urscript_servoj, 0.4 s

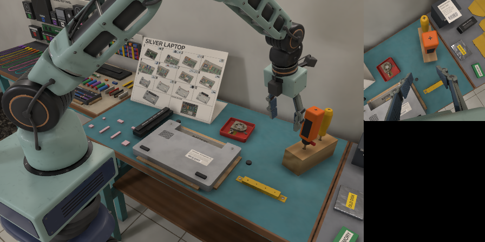R joints 62 44 29 88 -24 38 -2, 511 -407 212, 25 -12 -96, -39 -92 1, 74. Torso joints 445. Base. Camera -277 -503 709, 72 41 -56, 49 -87 -2
servoj([1.0817, 0.7653, 0.5089, 1.5343, -0.4214, 0.6714, -0.0429])
rq_move(119)
set_torso([0.445])
set_base([0.000, 0.000, 0.0000])

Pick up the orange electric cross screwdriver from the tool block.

servoj([1.0906, 0.8017, 0.5177, 1.3448, -0.3791, 0.7521, -0.0677])
set_base([0.000, 0.000, -0.0002])
